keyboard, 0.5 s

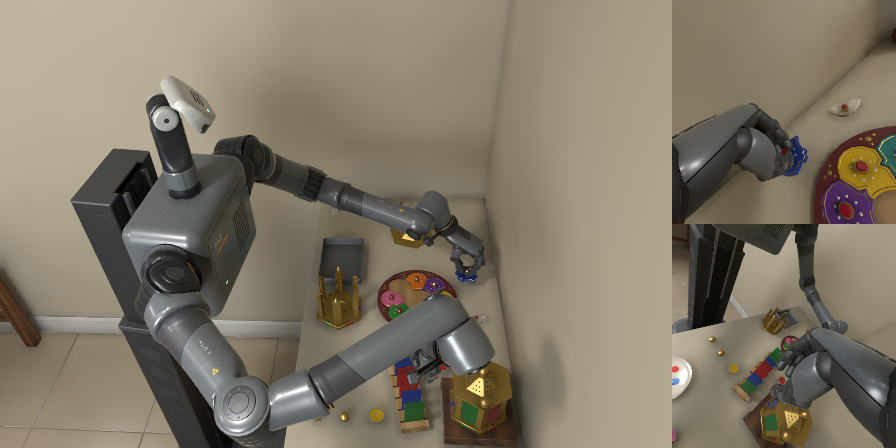R 107 965 649, 0 100 0, -31 0 95, 21, tips 17 28 124, 25 66 125, 6 65 124, -13 40 66. L 282 1208 1126, 0 100 -4, -97 1 24, 5, tips 17 -38 122, 25 -59 124, 6 -59 124, -13 -41 58. Base. Camera 2050, -4 67 74, 100 6 0

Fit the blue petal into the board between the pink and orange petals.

L> a129 r11 s4 k3 q28 l1 x5 middle 0 1 0 ring 0 -2 -1
